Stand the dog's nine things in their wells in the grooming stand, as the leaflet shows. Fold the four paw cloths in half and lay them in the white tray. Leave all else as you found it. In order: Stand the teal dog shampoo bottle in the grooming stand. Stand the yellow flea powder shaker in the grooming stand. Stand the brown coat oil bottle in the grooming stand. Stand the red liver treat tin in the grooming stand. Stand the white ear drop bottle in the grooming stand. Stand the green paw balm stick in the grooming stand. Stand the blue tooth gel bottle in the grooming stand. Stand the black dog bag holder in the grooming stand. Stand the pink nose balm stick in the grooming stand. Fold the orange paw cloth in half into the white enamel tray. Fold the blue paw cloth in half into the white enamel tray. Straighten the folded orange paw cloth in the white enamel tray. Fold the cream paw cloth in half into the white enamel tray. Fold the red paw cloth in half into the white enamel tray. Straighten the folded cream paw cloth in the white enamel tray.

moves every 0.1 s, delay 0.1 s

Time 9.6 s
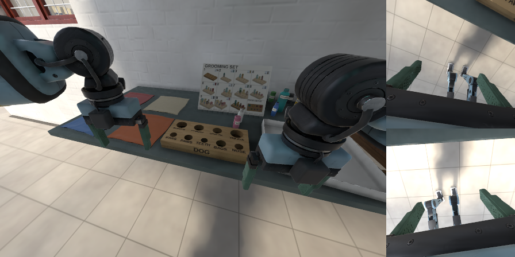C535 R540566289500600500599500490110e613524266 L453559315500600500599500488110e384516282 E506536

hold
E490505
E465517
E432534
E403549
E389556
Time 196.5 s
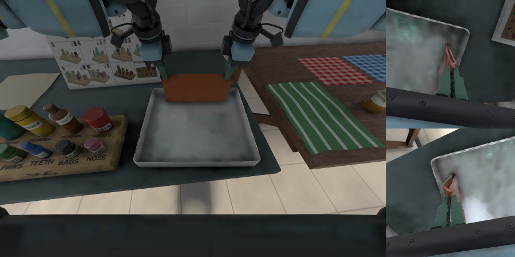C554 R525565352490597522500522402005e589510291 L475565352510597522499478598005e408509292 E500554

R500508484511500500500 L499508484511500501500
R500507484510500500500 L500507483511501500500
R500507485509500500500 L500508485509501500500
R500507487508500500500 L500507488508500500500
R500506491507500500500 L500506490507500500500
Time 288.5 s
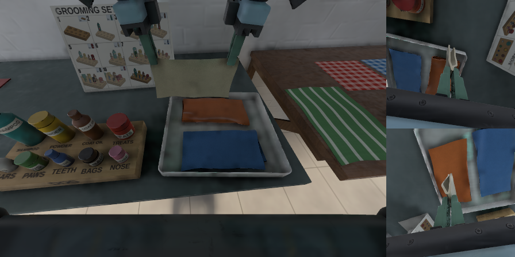C554 R522546342490600500499500400005e583503290 L472545342510599500500500600005e409504290 E500554

B498478498
B498480498
B498481499
B498483499
B498485499
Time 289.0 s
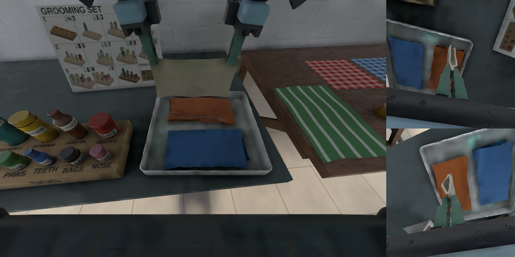C554 R522546342490600500499500400005e583503290 L471545342510600500500500600005e409504290 E500554

B499486499
B499488499
B499490499
B499492499
B499494500
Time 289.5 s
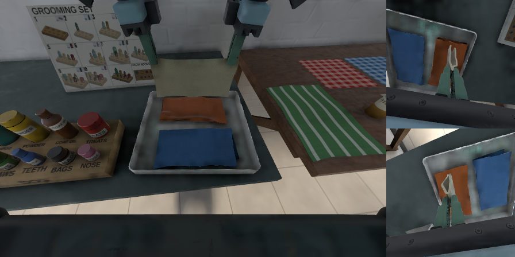C554 R522546342490600500499500400005e583503290 L471546342510600500500500600005e409504290 E500554

B500496500
hold
hold
hold
hold
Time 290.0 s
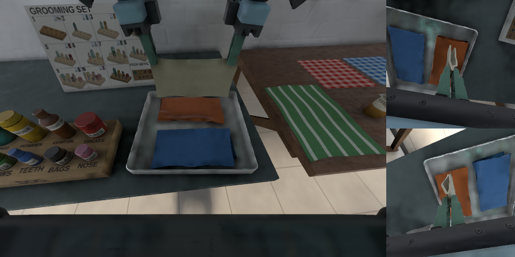C554 R522546342490600500499500400005e584503290 L472546342510599500500500600005e410504290 E500554

hold
hold
hold
hold
hold
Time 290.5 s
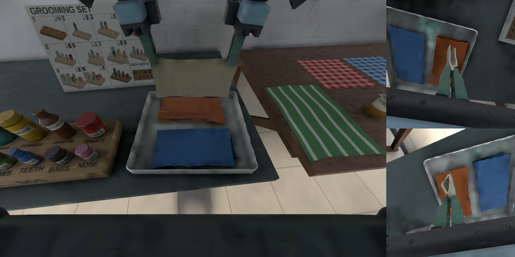C554 R522546342490600500499500400005e583503290 L471546342510599500500500600005e409504290 E500554

hold
hold
hold
hold
hold
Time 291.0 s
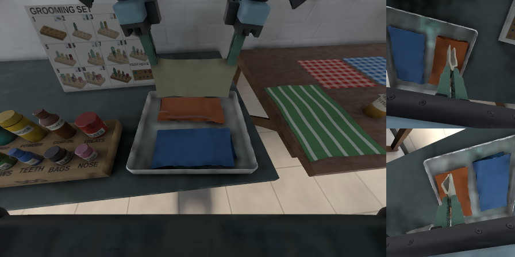C554 R522546342490600500499500400005e583503290 L471546342510599500500500600005e409504290 E500554

hold
hold
hold
hold
hold
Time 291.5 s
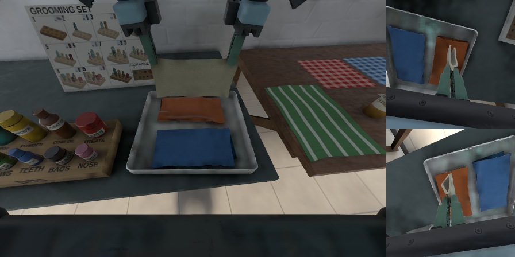C554 R522546342490600500499500400005e583503290 L471546342510599500500500600005e409504290 E500554

R500500492 L500500492
R500501482 L500501482
R500500471 L500501471
R499500463 L501501464
R499501461 L500501461
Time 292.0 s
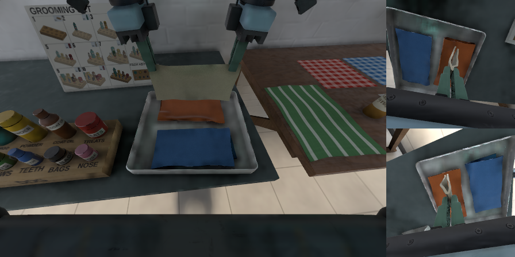C554 R522546330490600501499501400005e590502286 L472546330510600501500499600005e402503287 E500554

R499502461 L500501461e482494488
R499502461e517501492 L500501461e484494488
R500501460e515504494 L500502460e485501492
R500501461e514505495 L501502460e486507495
R499502461e511507497 L500502461
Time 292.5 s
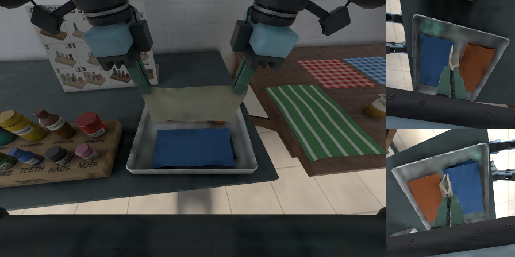C554 R522547309490600501499501400005e599502282 L471547308510600501500499600005e393503282 E500554

R499502461499500500500e510504496 L500502461499500500500
R499501461 L501501462e492506498
R499500464e506500496 L501501464
R499501468e504507501 L500502468
R500501475 L500500476
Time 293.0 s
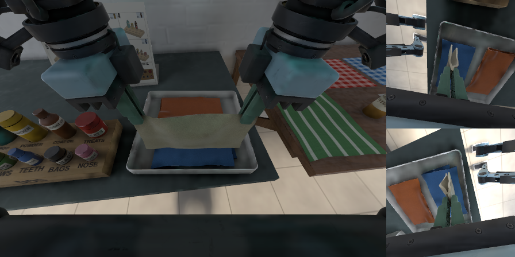C554 R522548288490600501499501400005e603504280 L471548288510600500500500600005e389503279 E500554

R500500483 L500500483
R499500491 L500501491
hold
L500500500
hold
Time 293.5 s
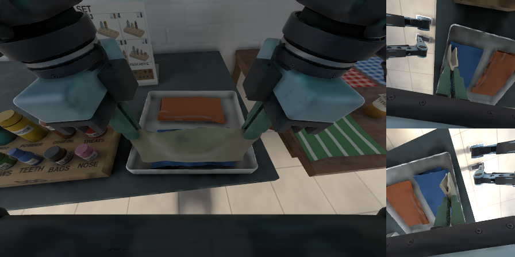C554 R521548283490600500499500400005e603504280 L471548283510600500500500600005e389502278 E500554

hold
hold
hold
hold
hold
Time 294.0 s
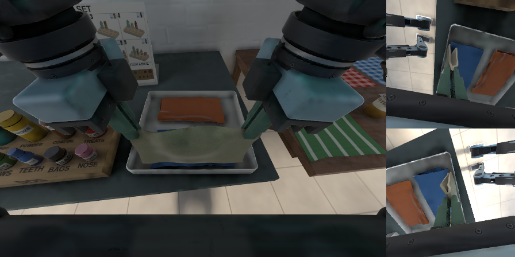C554 R521548283490600500500500400005e603504280 L471548283510600500500500600005e389502279 E500554

hold
hold
hold
hold
hold
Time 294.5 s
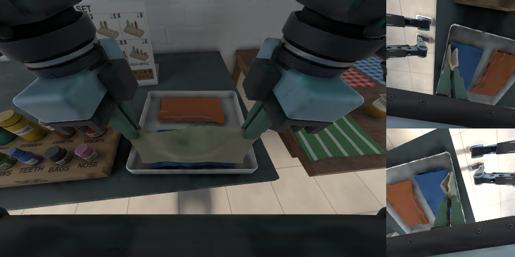C554 R521548284490600500500500400005e603504280 L471548283510600500500500600005e389502279 E500554

hold
hold
hold
hold
hold
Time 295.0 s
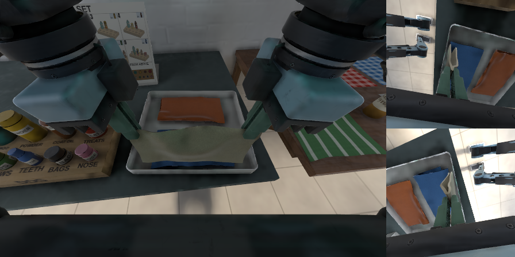C554 R521548284490600500500500400005e603504280 L471548283510600500500500600005e389502279 E500554

hold
hold
hold
hold
hold
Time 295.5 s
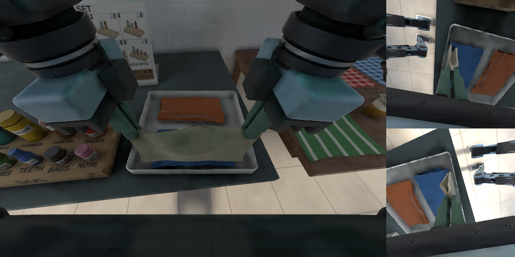C554 R521548284490600500500500400005e603504280 L471548283510600500500500600005e389502279 E500554

hold
hold
hold
hold
hold
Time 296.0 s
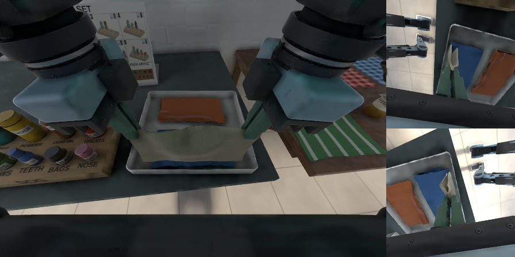C554 R521548284490600500500500400005e603504280 L471548283510600500500500600005e389502279 E500554

hold
hold
hold
hold
R500504500499500501500 L500504500
R500509501 L500509501499500500500
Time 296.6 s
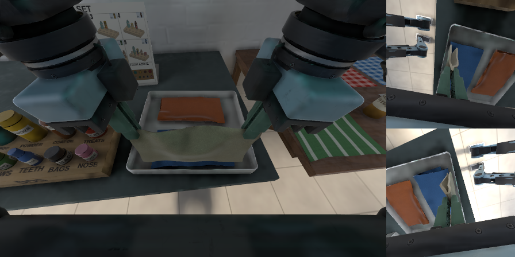C554 R521549284490599500500500400005e604504280 L471549283510600500500500600005e389503279 E500554

R500514502498500500500 L500514502498500500500
R500518502497499500500 L500517502497500499500
R500519503496499500500 L500519503496500499500
R501519504494500500500 L500519504495500500500
R500518506492501500500 L500518506493500500500
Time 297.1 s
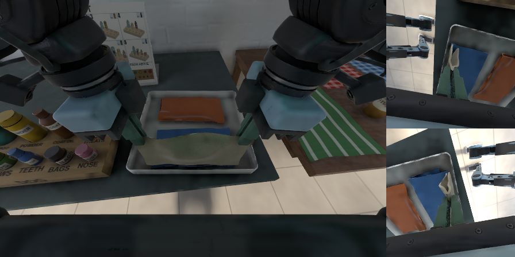C554 R521558285490599493501493400005e604511283 L471558285510599493500507600005e388509282 E500554

R500517507491501500500 L500517507490500500500
R500514508489500500500 L500513508488500500500
R500510510488500500500 L500510510488500500500
R501509511487500500500e496511506 L499509511488500500500
R500509511487500500500 L499509511488500500500e507509507
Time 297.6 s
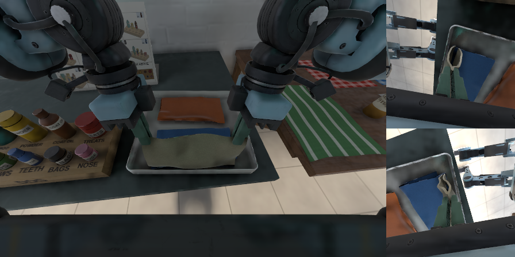C554 R522565290490596472500472404005e602518287 L471565290510596473500527596005e390517286 E500554

R500509512488500500500 L500509512488500500500
R500510512488500500500 L500510513487500500500
R500510513488500500500 L499510513487500500500
R500510513488500500500 L499510512488500500500
R501511512488500500500 L500511512489500500500
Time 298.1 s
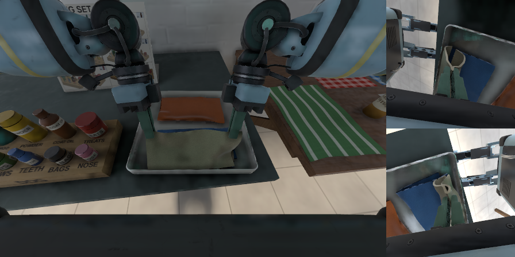C554 R521570297489587451500451413005e597526291 L471570297510586451500549587005e395524290 E500554

R500511511490500500500 L500511511490500500500
R500507507494500500500 L500507507494500500500
L500502502498500500500
hold
hold
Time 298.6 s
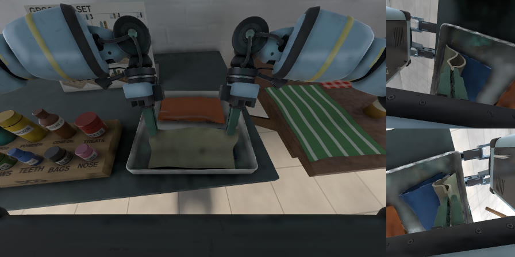C554 R521573300490581443500442418005e594530293 L471573300510581443500558582005e398528293 E500554

hold
hold
hold
hold
Le500493499
Le501487499
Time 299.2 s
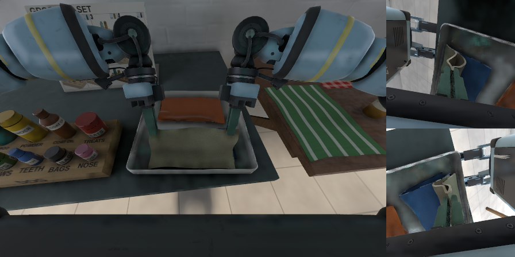C554 R521573300490581443500443418005e594530293 L471573300510581443500557582005e398527292 E500554

Le503482498
Le502481497
Le503485498
hold
hold
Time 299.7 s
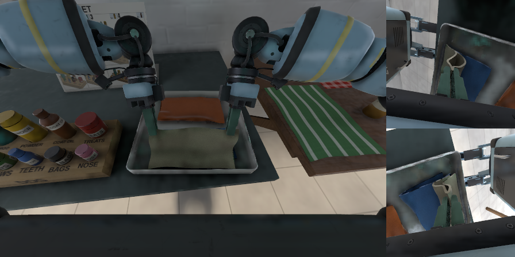C554 R521573300489581443500443418005e594530293 L471573300510581443500557582005e399519291 E500554

hold
R500500500499500500500 L500500501
R500502502497500500500 L500502503498500500500
R500505505495500500500 L500505505495500500500
R500508508493500500500 L500508507492500500500
R500510510491499500500 L499510509491500500500
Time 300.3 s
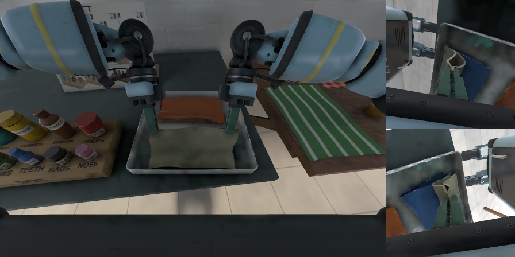C554 R521575302489577437500437422005e592532294 L471575302510577438500563578005e402522293 E500554

R500511510491499499500 L499511511491500500500
R500512510491500499500 L500511511491500500500
R500512510492500500500 L500512510492500500500
R500512509492500500500 L500512509492500500500
R500512510493500500500e485508504 L500512510492500500500
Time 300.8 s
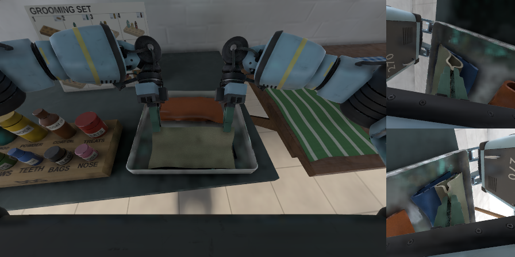C554 R521581308490566426500425434005e584539297 L471581308510566426500575567005e409530297 E500554

R501512511494500500500e486504503 L499512511494500500500
R500510510495500500500e484501504 L500511510496500500500
R500509509e486501504 L500509509497500500500
R500507508499500500500 L500507508
R500505506 L500505506
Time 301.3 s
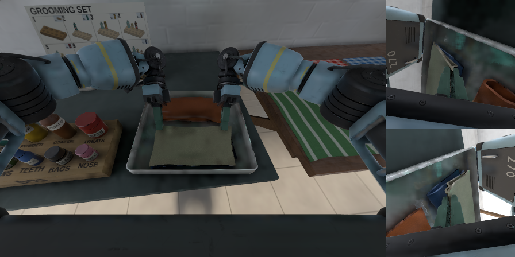C554 R521586313490560421500420439005e577541299 L471586313511560421500580561005e416536299 E500554

R500502503 L500502503
hold
hold
R500500500500500500513 L500500500499500500513
hold
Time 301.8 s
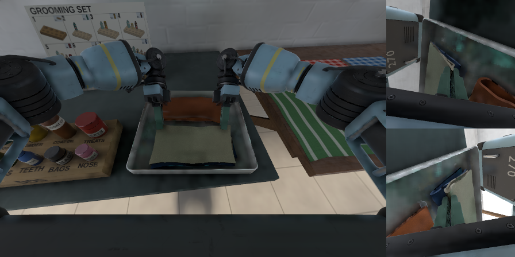C554 R521587314490560421500420439012e576541299 L471587314510560421500580561009e417537299 E500554

hold
hold
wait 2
R500499503 L500499504
R500498507 L500497507501500501500
R500495511501500500500 L500495511502501501500
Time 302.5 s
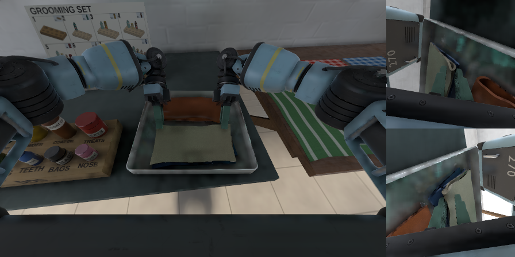C554 R521586315490560421500420439018e574541299 L471586316510560421500580561018e418537300 E500554

R500492513503500500500e490489502 L499493513504501500500
R500490512505500500500e494484501 L500490512505500500500
R500488509507500500500e500483500 L500488509507500500500
R500487506509500500500 L500486506508500500500
R500486504509500500500 L500485504509500500500
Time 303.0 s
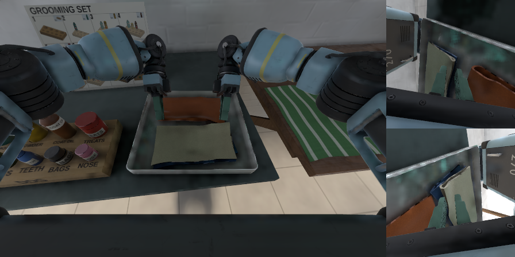C554 R521581321490568428500427431018e573534300 L471581321510568428500573569018e419532300 E500554

R500486503509500500500 L500487502509500500500
R500487502508500500500 L499488502508500500500
R500491501506500500500 L500491501506500500500
R500494501505500500500 L500494501505500500500
R500497501 L500497501
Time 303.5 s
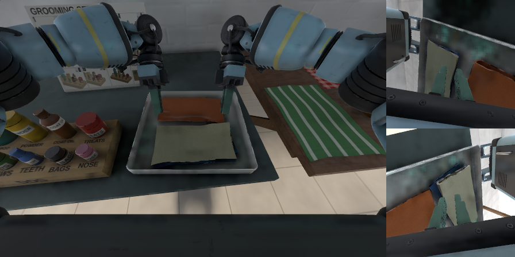C554 R521575322490577437500437422018e577527298 L471575322509578438500562578018e415525298 E500554

hold
hold
hold
R500495500503500500540 L500495501503500500540
R501489501507500500540 L501489501507500500540
R501483502511500500537 L501482502511500500536e491478493
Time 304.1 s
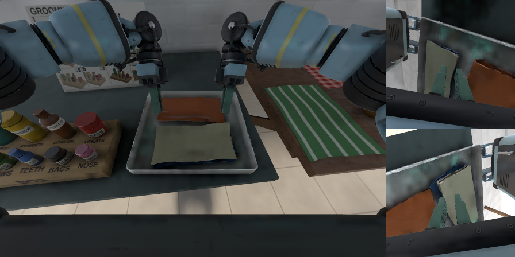C554 R521573322490580440500440420030e579525297 L471573322510580441500559580031e413523297 E500554

R500479503514500500500 L501479502514500500500e488473490
R501476503516500500500 L501477503515500500500
R501476503516500500500 L501477503515500500500
R501477503515500500500e512477489 L501477504516500500500
R501476503515500500500e511477488 L501476504516500500500
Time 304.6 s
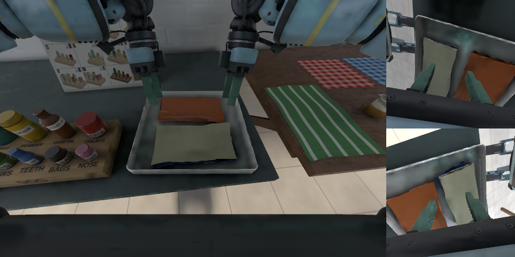C554 R522562324490593464500464407060e587513292 L472562324510593464500536593060e407510292 E500554

R501476503515500500500e509479489 L501475503515500500500
R501476504515500500500 L501475503514500500500
R500477504514501500500 L502477504514500500500
R500480503512500500500 L501481503512500500500
R500485502509500500500 L501485502509500500500
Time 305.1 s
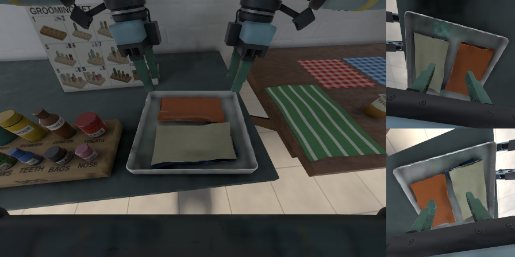C554 R522549325490599491499491400060e591503286 L472549326510599492500509600060e403500286 E500554

R501489501507500500500 L500489502507500500500
R501494501 L500494501
hold
hold
hold
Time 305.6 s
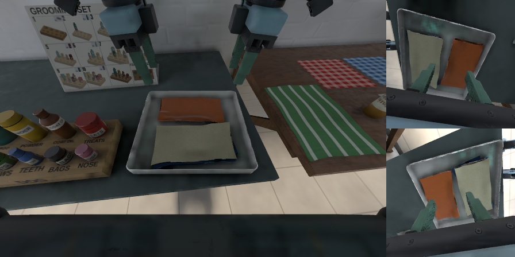C554 R522545326490600500500500400060e593501285 L472545326510600500500500600060e402498284 E500554

hold
B500501500
B500502500
B500503500
B500505500
B501506501
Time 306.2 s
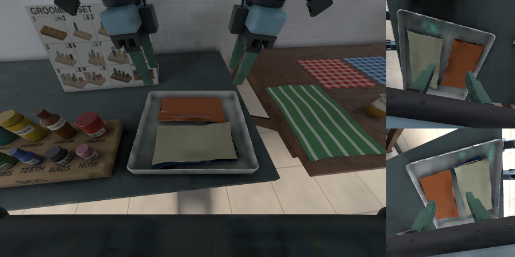C554 R522545326490600500500500400060e592501285 L472545326510600500500500600060e402498284 E500554

B501508501
L500500501 B500509501
B500510500
B501511500
B501513501
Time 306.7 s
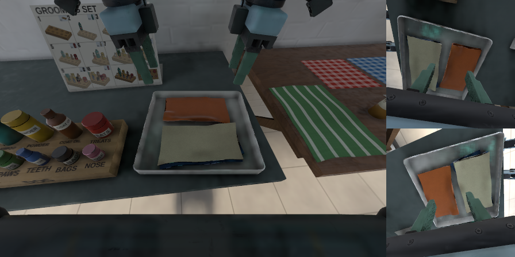C554 R522545326490600500500500400060e592501285 L472545326510600500500500600060e401498284 E500554

B501515501
B501516501
B501517501
B501518501
B501519501
